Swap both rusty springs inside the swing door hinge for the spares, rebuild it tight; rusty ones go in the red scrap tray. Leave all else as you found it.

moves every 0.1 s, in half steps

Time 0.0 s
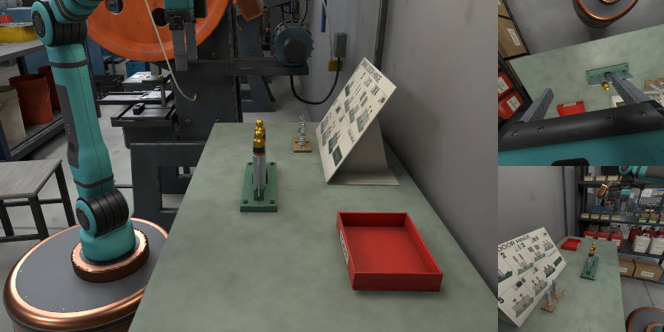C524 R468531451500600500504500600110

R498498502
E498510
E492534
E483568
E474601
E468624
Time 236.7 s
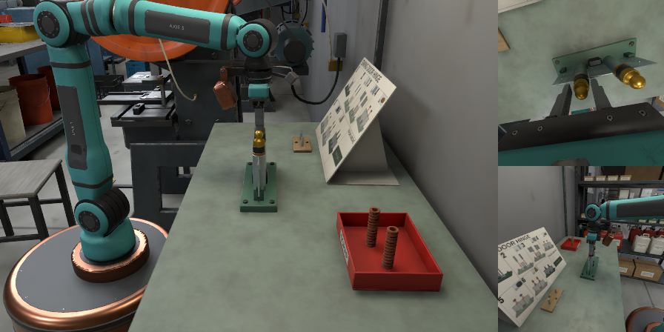C524 R505583493500600500494500400037

R498498500500492500500
R498498500500458500500
R498498500500418500500
R498498500500384500500
R498498502500370500500
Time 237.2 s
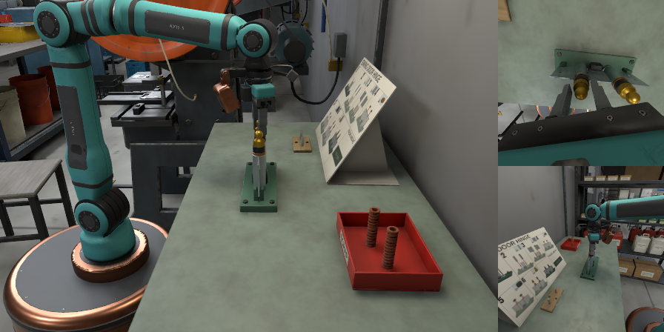C524 R505583493500600500535500407037

R498498501498364499500
R499498502498362499500
R499498502498362499500
R499498501500362500500
R498498501500364500500
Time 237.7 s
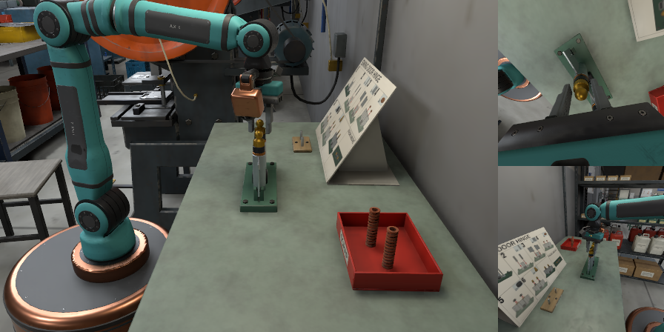C524 R505583493500600500596500473037

R498498501500364500500
R498498500498362500500
R498496500498362500500
R498496502498362500500
R497496501501370498500
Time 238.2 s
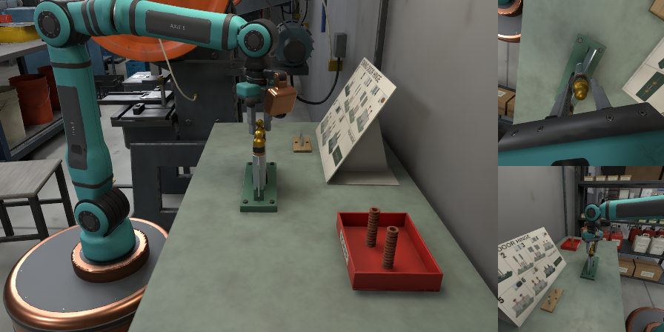C524 R505583493500600499578501562037

R497498501501404498500
hold
R498498501500478500500
R498498501500494500463
hold
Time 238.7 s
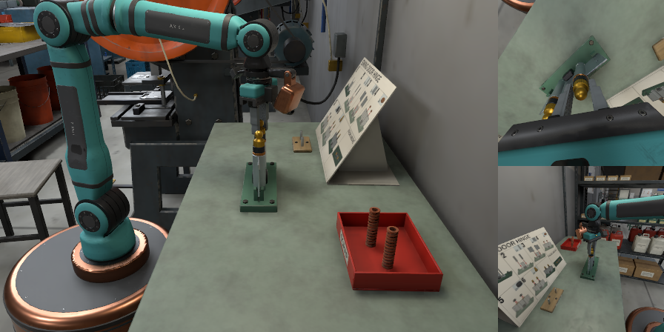C524 R505583493500600500554500584027

hold
hold
R498498501500508500500
R498498501500540500500
R498498501500576500500
R498498501500606500500
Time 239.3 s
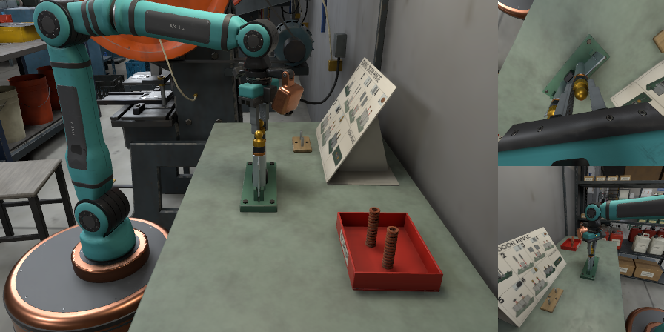C524 R505583493500600500567500574027

R499498501500620500500
R499498502500624500500
R497498501500626500500
R497498501500626500500
R498498502500624500500
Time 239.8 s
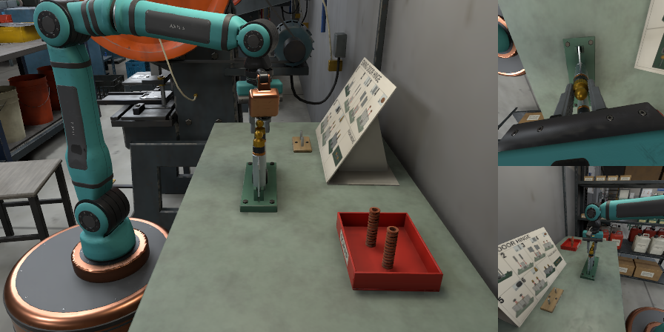C524 R505583493500600500600500501027

R498498500500608500500
R498498500500590500500
R498498501500574500500
R498498501500568500500
R498498501500566500500
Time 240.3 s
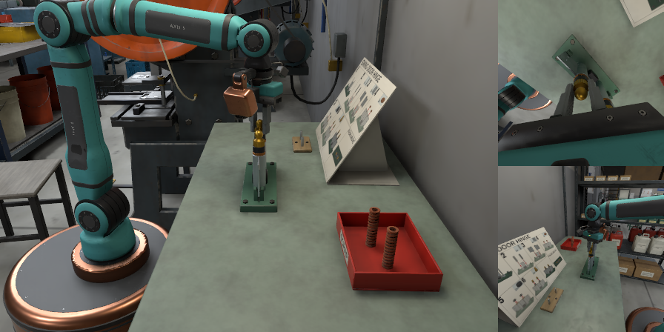C524 R505583493500600500581500441027

R498498501500566500500
R497498500500566500500
R497498500500564500500
R499498502500492500500
R499498502
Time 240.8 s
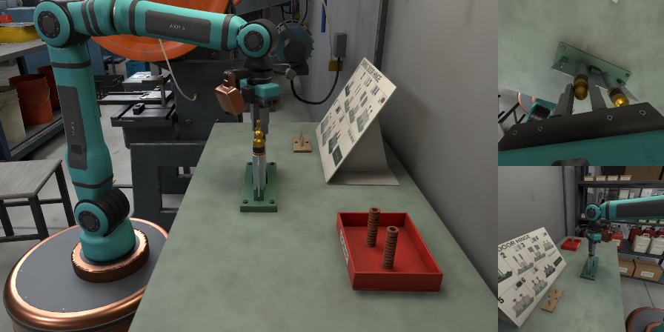C524 R505583493500600500553500415027

hold
hold
hold
R497498500500498500528
hold
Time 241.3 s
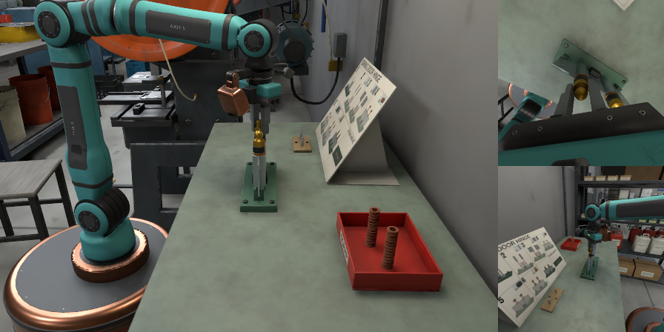C524 R505583493500600500565500424027

hold
hold
hold
hold
R499476502
R499454502
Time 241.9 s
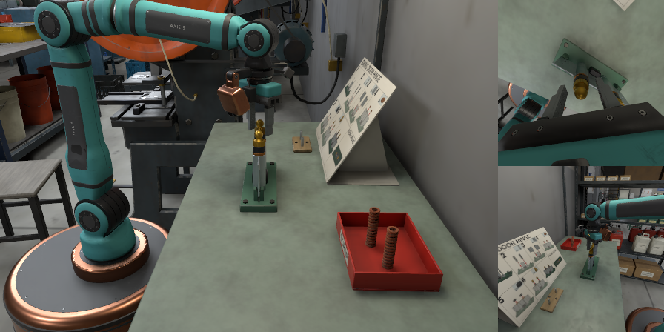C524 R505582493500600500565500424055

R499420502
R499398502
R499384502
R497380500
R497394500
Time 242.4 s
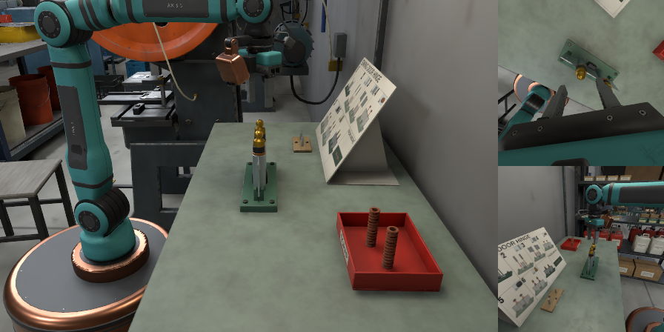C524 R505562493500600500565500424055

R496412502
R497444503
hold
R499488502
hold
